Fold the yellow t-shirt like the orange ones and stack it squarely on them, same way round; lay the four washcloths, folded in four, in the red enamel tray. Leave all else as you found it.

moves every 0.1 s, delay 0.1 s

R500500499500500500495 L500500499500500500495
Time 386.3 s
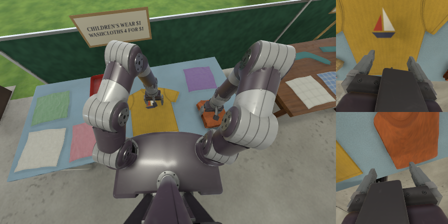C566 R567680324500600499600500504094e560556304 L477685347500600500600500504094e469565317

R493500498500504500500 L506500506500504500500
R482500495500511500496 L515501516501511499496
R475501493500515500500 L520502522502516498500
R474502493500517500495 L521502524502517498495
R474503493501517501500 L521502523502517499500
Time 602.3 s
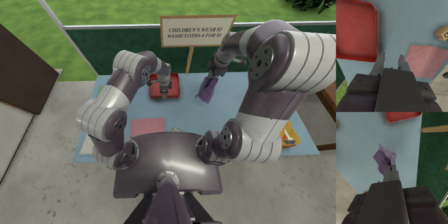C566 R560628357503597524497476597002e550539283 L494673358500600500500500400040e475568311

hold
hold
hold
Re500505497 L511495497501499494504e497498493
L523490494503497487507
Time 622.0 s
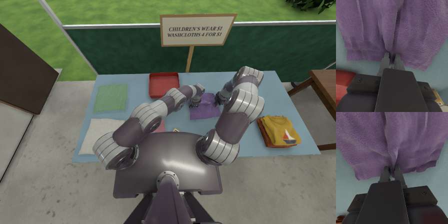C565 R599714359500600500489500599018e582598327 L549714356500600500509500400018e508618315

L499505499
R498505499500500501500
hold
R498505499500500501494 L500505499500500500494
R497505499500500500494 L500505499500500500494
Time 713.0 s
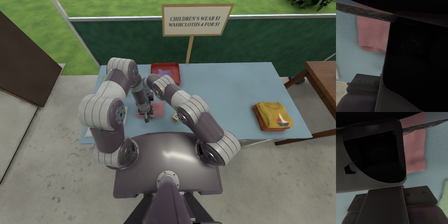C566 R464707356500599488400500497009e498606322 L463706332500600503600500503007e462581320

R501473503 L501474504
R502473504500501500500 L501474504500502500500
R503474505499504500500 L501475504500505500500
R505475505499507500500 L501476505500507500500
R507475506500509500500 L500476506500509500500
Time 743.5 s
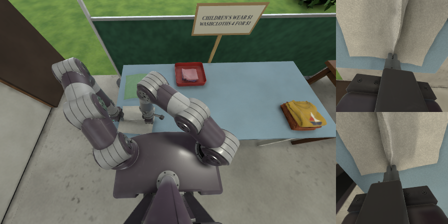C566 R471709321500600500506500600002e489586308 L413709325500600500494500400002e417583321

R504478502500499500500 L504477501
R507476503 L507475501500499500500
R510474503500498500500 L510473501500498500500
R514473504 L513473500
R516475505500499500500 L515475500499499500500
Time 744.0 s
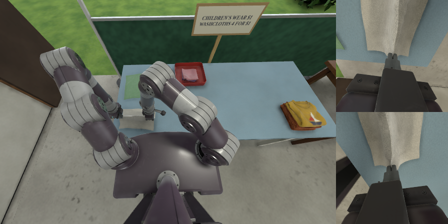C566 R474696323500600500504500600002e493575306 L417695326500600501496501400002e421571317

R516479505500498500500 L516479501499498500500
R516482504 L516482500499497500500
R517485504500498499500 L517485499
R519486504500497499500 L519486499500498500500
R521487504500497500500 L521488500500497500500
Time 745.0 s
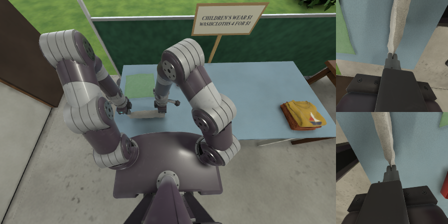C566 R494680328500600500496500600002e510558307 L436680326500600500503500400002e440555312

hold
hold
hold
R500500500
L501501500
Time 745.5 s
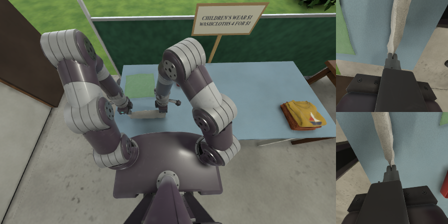C566 R494680328500600500496500600002e511558307 L437680326500600500504500400002e441554311

L501501501
hold
hold
hold
hold
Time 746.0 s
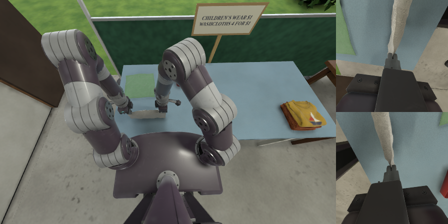C566 R494680328500600500496500600002e511558307 L437680326500600500504500400002e441554312

hold
hold
R500505502497500500500 L501505502497500500500
R500510506495500500500 L500510505495500500500
R500510512495500500500 L499510511495500500500
R500507515496500500500 L500507515495500500500
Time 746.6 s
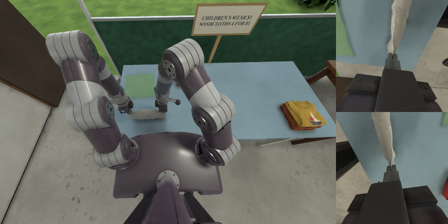C566 R494682330500600496497504600002e511560310 L437682328500600496504496400002e441557314

R500507517496500500500 L500506517496500500500
R500508517496500500500 L500508518497500500500
R500511518497500500500 L500511518497500500500
R500513518497500500500 L500514517496500500500
R500515517497500500500 L500515517497500500500
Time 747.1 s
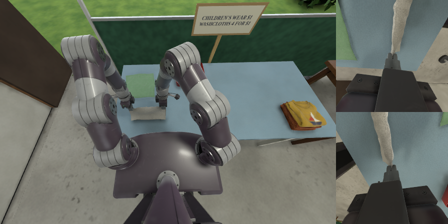C566 R494686338501599488497512599002e512568318 L437686336500599488504488401002e441564321

R500517516497500500500 L500516517497500500500
R500517516497500500500 L500517516497500500500
R500517515497500500500 L500517515497500500500
R500517514497500500500 L499517515497500500500
R500518514497500500500 L499517514497500500500
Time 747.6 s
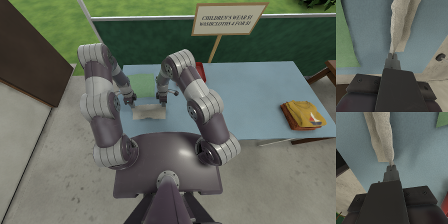C566 R493695347501598482497518598002e512580325 L436695346501598482504481402002e441575329

R500517514497500500500 L500517513497500500500
R500517513497500500500 L500517513497500500500
R500516512497500500500 L500516512497500500500
R500516511497500500500 L500516511498500500500
R500515510 L500515510498500500500
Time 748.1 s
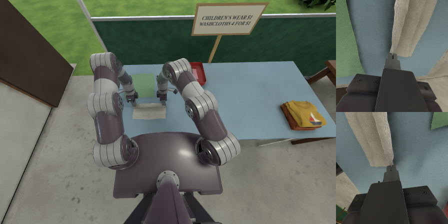C566 R493704355501597475497525597002e512594331 L436704353501597475503475403002e441588334

R500513509499500501500 L500513509
R500512507 L500511507
R500510506 L500510506500500500500
R500506504500500500500 L500506504
hold
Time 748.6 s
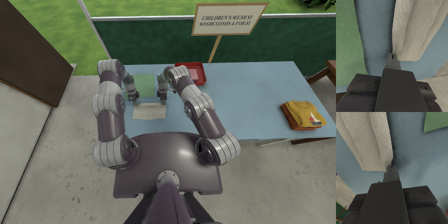C566 R493711360501596473497527596002e513604334 L436711358501596473503473404002e441597337

R501500499
hold
hold
hold
hold
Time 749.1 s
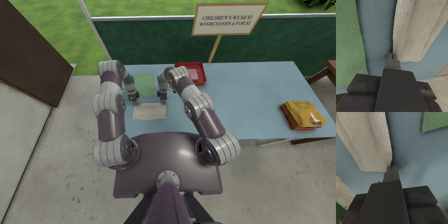C566 R493711360501596473497527596002e513605334 L436712358501596473503473404002e442598337

hold
hold
R500499495500500500513 L501499494500500500513
R500499491500500500528 L501499490500500500528
R501497491 L500497491
R501496494500500500504 L500496494500500500504
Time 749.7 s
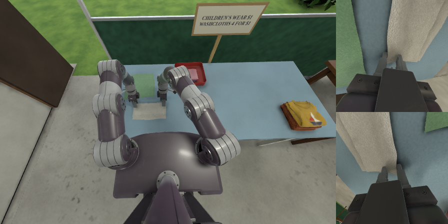C566 R493711358501596473497527596030e513604333 L436711356501596473503473404030e441597336

R500493497 L501492498
R500488501500500500504 L501488501499500500504
R500481504 L500482504
R501479506 L500479507
R500486504 L500485504
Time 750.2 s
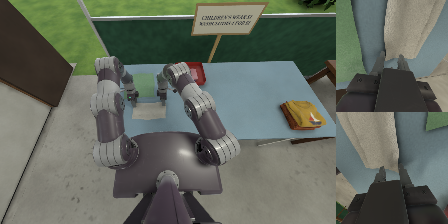C566 R493706358501596473497527596038e513598333 L436706356501596472503472404038e442592335

R500495501
hold
hold
R497498502501493501500 L501499495502493501500
R494496505503487502500 L502497491504487503500
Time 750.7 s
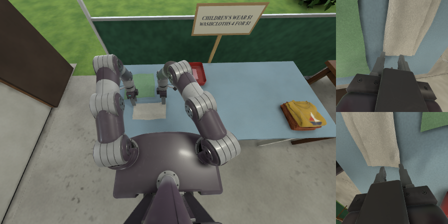C566 R493702360501596473497527596038e513596333 L436702357501596472503472404038e442590335

R492496506503484503500 L503497488505485503500
R491496506503484503500 L504497488505485503500
R491497505504484503500 L505498488504484503500
R491498504504484503503 L505498488504484503503
R491498502503484503500 L506499488504485502500
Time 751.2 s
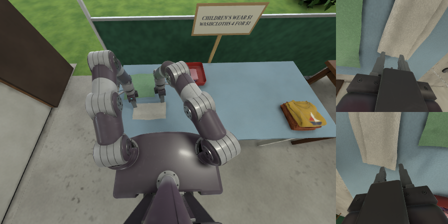C566 R489700363503598478469522593038e511596331 L437701352502598480530481407038e442583332

R491498502503483503500 L506499488505485502500
R491498502504484503500 L507499488504485503500
R492499501504485503500 L507499489504486503500
R495499500502491502500 L505500492503491502500
R498500499e499500501 Le501500494
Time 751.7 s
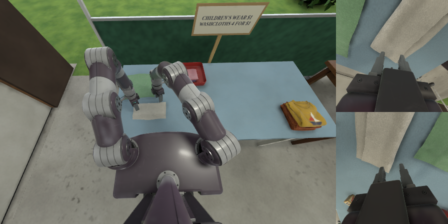C566 R484699364503599485442514580041e508595330 L441700347501599489556490417041e443578330

R500500499500500500500e499500502 L500500499e501504491
Re500499501 Le501504489
Re500499501 Le501504489
Re500500501 Le501505488
Re500499500 Le502506487
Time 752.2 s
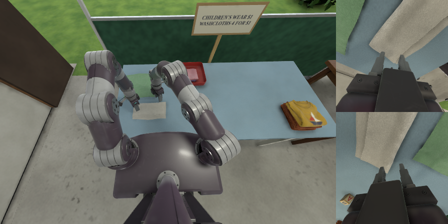C566 R483699364503599485440514579041e507594330 L441700346501600490558491419041e444579325

Re499500500 Le502507486
R499500499501499500500e499500500 L501499498500499500500e502506486
R496500499502493501500e497500498 L504500494502493501500e503501488
R492499499502487502500 L506500490503488502500e505496490
R490499499502484502500 L508500488503485502500
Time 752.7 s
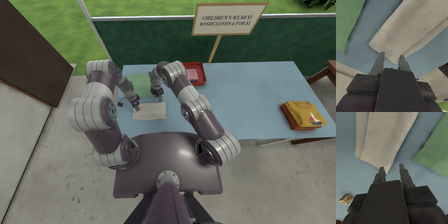C566 R483699364503599487437512576041e507594329 L441700345501600491561492421041e445581318

R490500498502484502500 L509500488502483501500
R490502497501484502500 L510502488501483501500
R490502496501484502500 L511503487500484501500
R489502495501484502500 L512504488500484501500
R489503494501484502500 L512504487501483501500
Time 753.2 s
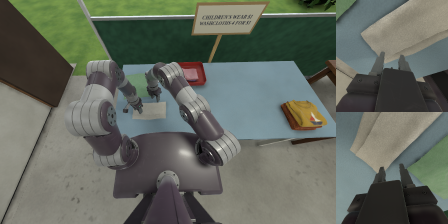C566 R477699363503599490417508555041e504594328 L446700339500600495582497443041e449579315

R489504493501484502500 L513505487501483500500
R489504492502485502500 L515506488501483500500
R488504491502484502500 L516507488501483501500
R488505490501484502500 L516507487501484501500
R489506489501484502500 L517508487501484500500
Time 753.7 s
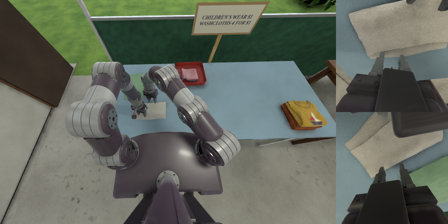C566 R471701360502600493404504528041e500595325 L453703333500600496596499471041e454580314

R488506489501485502500 L518508487501484500500
R488506488501484502500 L518508487501483501500
R489506488501485502500 L517508489501484501500
R493504492501491501500 L511506493501490500500
L505502497
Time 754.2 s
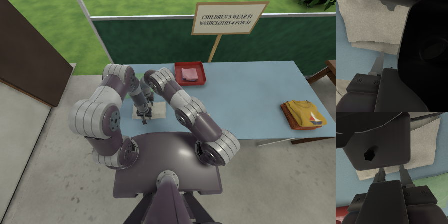C566 R464704354501600495400501499041e495596322 L462708327499600498600501501041e461582314

hold
hold
hold
hold
R500506501 L500503501
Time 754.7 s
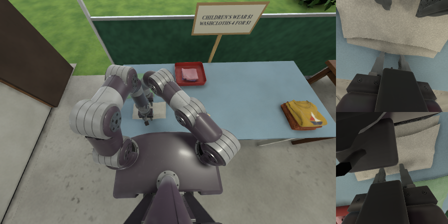C566 R464705354501600495400500497041e495596321 L464708326500600498600500504041e462582313

R500511502 L500505503
R501513502 L500507503
R501511502501500501500 L500507502
R501511501 L500507500
R500510500 L500506500
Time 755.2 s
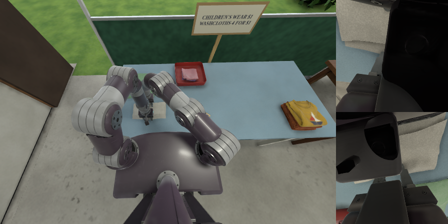C566 R464709355500600495400500497041e495601322 L464711327500600498600500504041e462585315

R500508499 L500506499
R500507499 L501506499
L500507499
L500507499
hold
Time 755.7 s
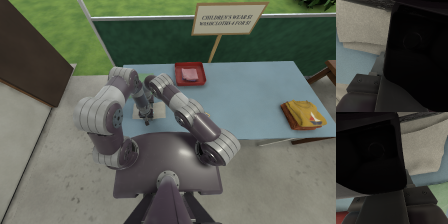C565 R464713356500600496400500497041e494604323 L463712328500600499600500504041e462587316

hold
hold
hold
R501505499499500500495 L500507499499500500495
hold
hold
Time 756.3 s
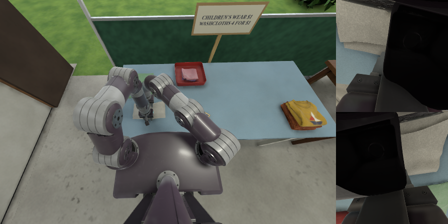C565 R464712356500600496400500497037e494604323 L463712328500600499600500504037e462587316

hold
R500505499499499500496 L500507499499500500496
hold
hold
hold
R501504499500500500496 L500507499499500500495
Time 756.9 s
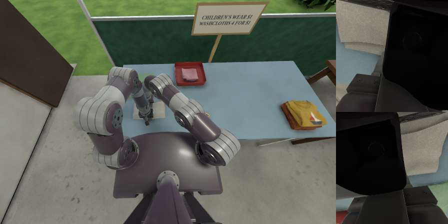C565 R463712356500600496400500496033e494604323 L463712328500600499600500504033e462587316

hold
hold
hold
R500504499499500500495 L500507499499500501496
hold
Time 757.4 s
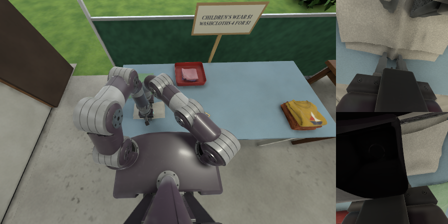C565 R464712355500600497400500496025e494604323 L463712328500600499600500504026e462586316

L500507498499500500500
hold
R501504499499500500496 L499507498498500500496
hold
hold
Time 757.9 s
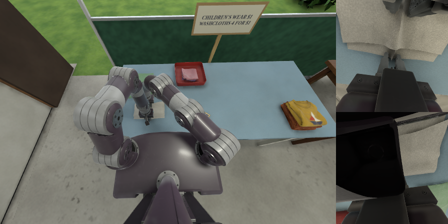C565 R463712355500600496400500496021e494604323 L463712328500600499600500504022e462586316

hold
R501505499499500500495 L499507498499500500495
hold
hold
hold
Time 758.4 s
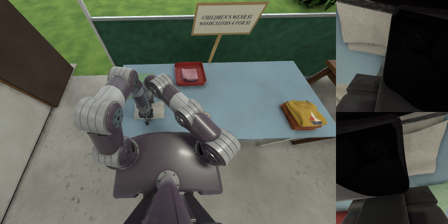C565 R464712356500600496400500496017e494604323 L463712328500600499600500504017e462587316

R500505499500500500496 L500507499499500501496
hold
L500507498499500500500
hold
R501504499499500500493 L499507499499500500493
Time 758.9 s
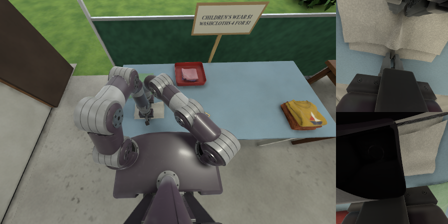C565 R464712356500600497400500496014e494604323 L463712328500600499600500504014e462586316

R501504498499500500493 L499507499499500500493
hold
hold
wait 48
R500502499 L499505499
R500500499498500500500 L499502499
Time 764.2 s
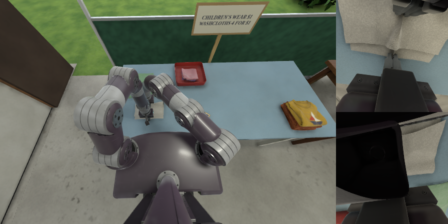C565 R464712355500600497400500496004e494604323 L463712328500600499600500504005e462586316

R500497499498500500495 L499499499500500500500
R500495499498500500500 L500496500
R500492498498500500500 L500494500502500500495
R501491498497500500500 L500492501
R501491499497500500500 L500491502502500500500
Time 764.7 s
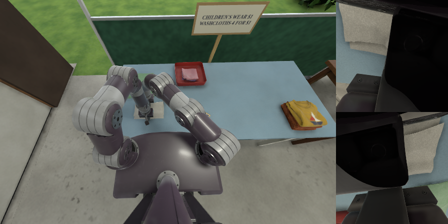C566 R464710355500600494400500496002e495602322 L463710328500600500600500504003e462585315

R500491500497500500500 L501491503502500500500
L501495502
L500499500
R501500499
hold
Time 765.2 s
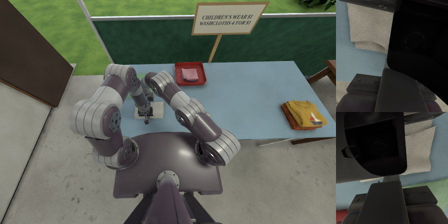C566 R464707354500599490400500496002e496601323 L463707329500600502600500504002e462581314

hold
R500501499
R500501499
hold
R501501499
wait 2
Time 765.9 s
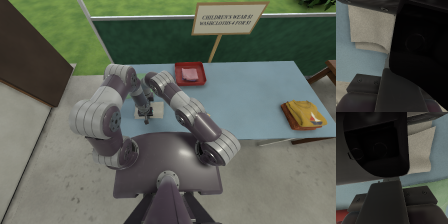C566 R464707354500599490400500496002e496601323 L463707329500600502600500504002e462582314

hold
R500489500 L501488502501500500500
R501477501 L502476505502500500500
R501471502 L502471506502500500500
R502471503499501500500 L501472506501501500500
R503471505499505499500 L500472508501504500500
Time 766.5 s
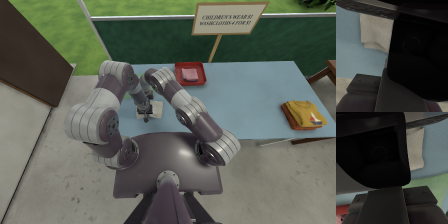C566 R464699355500600490400500496002e497594322 L464699331500600504600500504002e461575310

R505471506499508499500 L500472508500508500500
R508471507500511500500 L500471509500511500500
R510472508500513500500 L499472510500513500500
R512477508500513500500 L499477510500513500500
R512482507500513500500 L500482510500513501500
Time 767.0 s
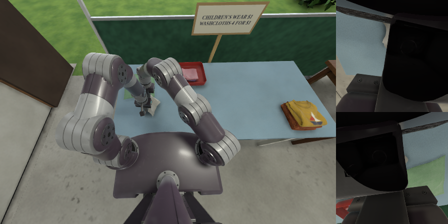C566 R467684359499599489401500512002e501584322 L463683336501600505599499488002e459563304

R511486505500513501500 L500486510500513501500
R511488504500513501500 L501489509500513501500
R511491503500513501500 L501491508501514501500
R511492503500514501500 L501492508501514501500
R511492503501514501500 L502493508501513501500
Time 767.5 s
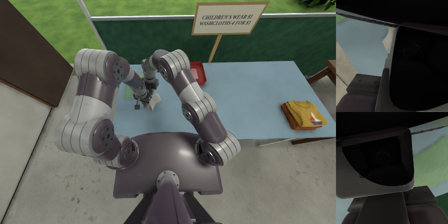C566 R473676362495599490407498535002e507576322 L463676341501600505593501464002e459559302

R512493503501513501500 L502493508501513501500
R511494503500513501500 L503494508501514502500
R511494503500514501500 L503494509501514502500
R512495504501514501500 L503494511501513501500
R512495505501513501500 L503494512501513501500
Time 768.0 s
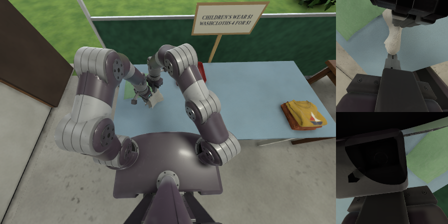C566 R479672364490599493419496558002e512571322 L464672346500600507581504442002e459558302

R512494505502513502500 L503495513502513502500
R512494506503513502500 L504495514503513502500
R512494508504513502500 L505494515504513502500
R512495509504512502500 L506494517505513503500
R513495511505512503500 L507495519505513503500
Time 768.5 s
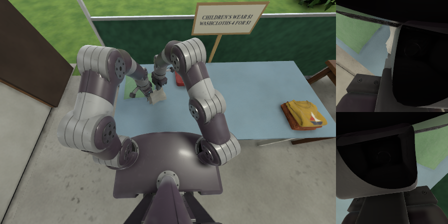C566 R485669367486599500435491575002e517566321 L466669354499599510565509425002e460559304

R513495512505512503500 L508495521505512502500
R513495513505513502500 L508495522505512502500
R512495514504513502500 L508495524505513503500
R512495515504513503500 L508495525505513503500
R511496516505513503500 L508495525505512502500
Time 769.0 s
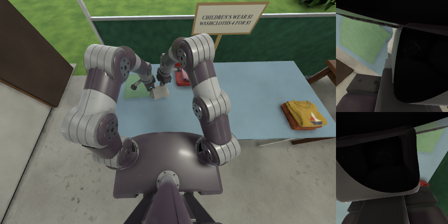C566 R492667374483598512455481587002e522563321 L470666366497598519545518413002e463560307

R510496516505513502500 L508496526505512502500
R510496517505512502500 L507496526505512502500
R509496519506510502500 L507495528506511502500
R508496520508508502500 L507496528508509502500
R507496522509507502500 L506496530510507502500
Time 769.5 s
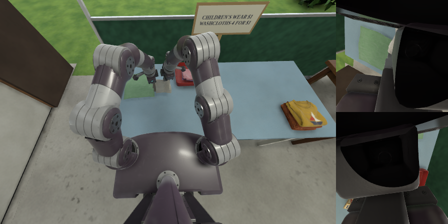C566 R497665384483595524476472593002e525563322 L474664380499596528525527407002e464564312

R507496525510507502500 L505496531510506502500
R506497528510506501500 L505496533510506501500
R506497530510506501500 L505496534510506501500
R505496532510506501500 L505496536510506501500
R505496533510506501500 L505496537511506501500
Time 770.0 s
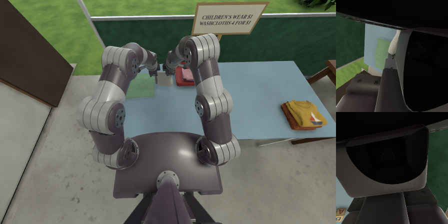C566 R500663398484589542487456589002e526565325 L477662397500590543512543411002e466570317

R504496535510506502500 L505496538511506501500
R504497534510506502500 L504496536510505501500
R503498521 L502498522506503501500
R501498507 L500499507
hold
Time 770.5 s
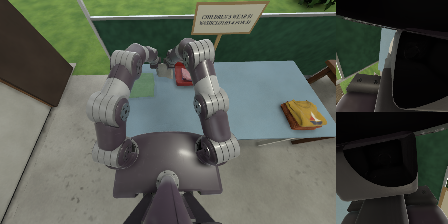C566 R502662414486582556497443582002e526572329 L479661415503583556503556417002e466578324

R500499498501500500500
hold
hold
hold
hold
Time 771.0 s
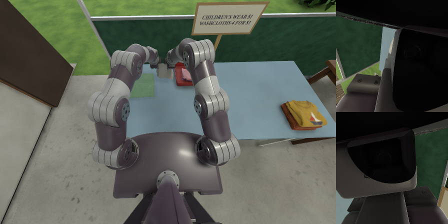C566 R502662415486581557497442582002e526572329 L479661415503582557503557418002e466578324

R500499499
R500498500 L500499499
hold
hold
hold
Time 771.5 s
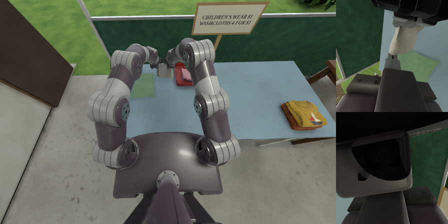C566 R502661415486581557497442582002e526572329 L479661415503582557503557418002e466578324

hold
hold
hold
hold
hold
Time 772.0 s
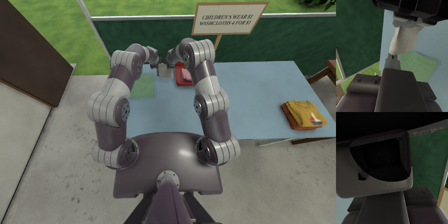C566 R502661415486581557497442582002e526572329 L479661415503582557503557418002e466578324

hold
hold
hold
hold
hold
